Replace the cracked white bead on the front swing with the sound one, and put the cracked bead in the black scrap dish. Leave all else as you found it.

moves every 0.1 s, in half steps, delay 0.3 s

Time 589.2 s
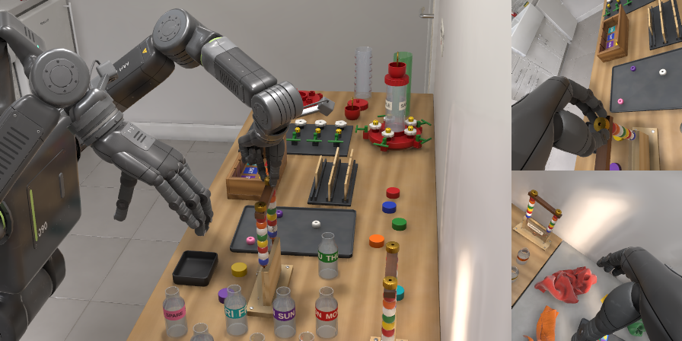C527 R466622456500600500598500481096t515488623i521606624m504606625r487607622l472604602e395622422 L502668569500600500532500405014t515468624i524440625m506439625r490457556l478459551e461605602

Lt500502500i500498500m500498500
Lt500504500i500495500m500495500
Lt500505500i500494500m500494500r500501502l501502503
Lt500503500r500502506l500502505
Lm500498500r500501504
L497498501498502499500r500503504
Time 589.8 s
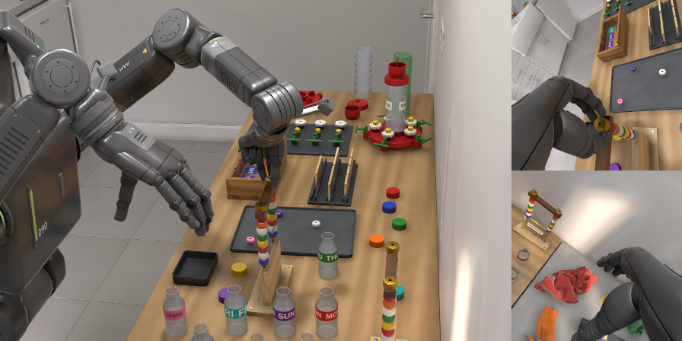C527 R466622456500600500598500481096t515488623i521606624m504606625r487607622l472604602e395622422 L502668569500600500532500405023t515473624i524435625m506434626r490457556l478459551e461605602

L497498501498536499500r500502504l501500502
L499498504500582500500e479472531
L497496503500612500500l501500502
L495496503500618500500r500499502l500500502
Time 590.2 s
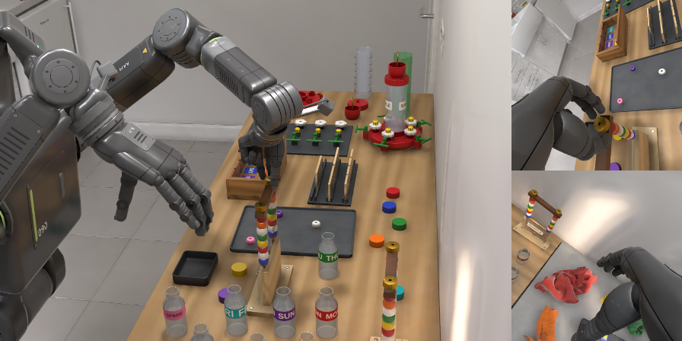C527 R466622456500600500598500481096t515488623i521606624m504606625r487607622l472604602e395622422 L502668569500600499530499405029t515475624i524431625m506431626r490460562l478461556e461605603

L497498503500616500500e478486581
L499498504500616500500
L499498504500618500500l500500501e476510606
L497500503500618500500
